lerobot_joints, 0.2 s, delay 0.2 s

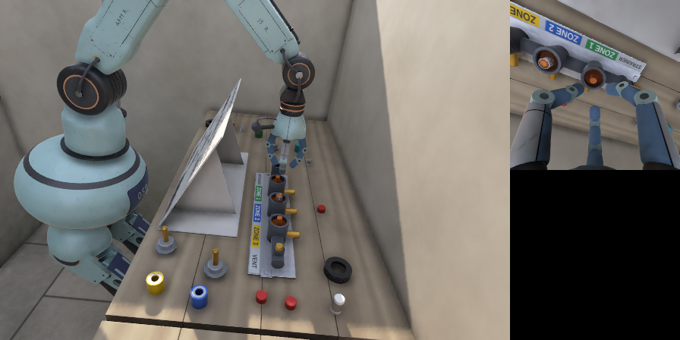R joints 1 21 106 0 44 -82, 455 -9 107, 0 -1 -100, 14 99 -1, 38, tips 0 -27 147, 23 13 146, -24 13 147. Torso joints 234. Base. Camera 370 -713 521, 1 85 -53, 100 4 8
{"j1.pos": 0.9, "j2.pos": 20.7, "j3.pos": 105.8, "j4.pos": -0.4, "j5.pos": 43.8, "j6.pos": -82.4, "grip.pos": 27, "thumb_x.pos": 0.0, "thumb_y.pos": -27.0, "thumb_z.pos": 146.8, "index_x.pos": 23.4, "index_y.pos": 13.1, "index_z.pos": 146.1, "middle_x.pos": -23.6, "middle_y.pos": 13.4, "middle_z.pos": 146.8, "t1.pos": 234.1, "forward.pos": 0.0, "left.pos": 0.0, "turn_left.pos": 0.0}

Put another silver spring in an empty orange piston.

{"j1.pos": -10.6, "j2.pos": 22.2, "j3.pos": 103.1, "j4.pos": -2.4, "j5.pos": 45.4, "j6.pos": -66.0, "grip.pos": 27, "thumb_x.pos": 0.0, "thumb_y.pos": -27.0, "thumb_z.pos": 146.9, "index_x.pos": 23.6, "index_y.pos": 13.1, "index_z.pos": 146.0, "middle_x.pos": -23.4, "middle_y.pos": 13.4, "middle_z.pos": 146.9, "t1.pos": 234.1, "forward.pos": 0.0, "left.pos": 0.0, "turn_left.pos": 0.0}
